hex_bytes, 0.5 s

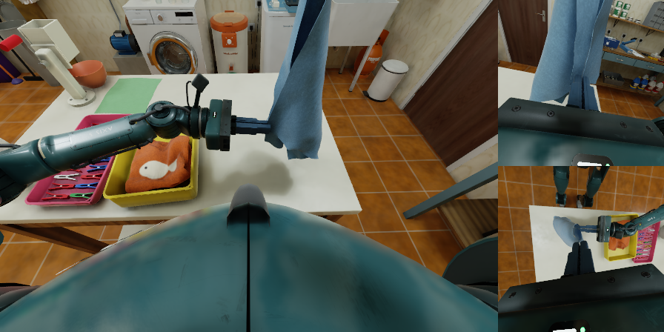R 88 26 340, -17 93 -32, -93 -26 -26, 2. L 34 285 304, 99 11 2, 2 0 -100, 2. Base. Head 0 55. Camera 1356, 0 82 57, 100 0 0

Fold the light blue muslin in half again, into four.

8367587ED7C67C29A7FFF83C7EE782805710807FF6800800800800800
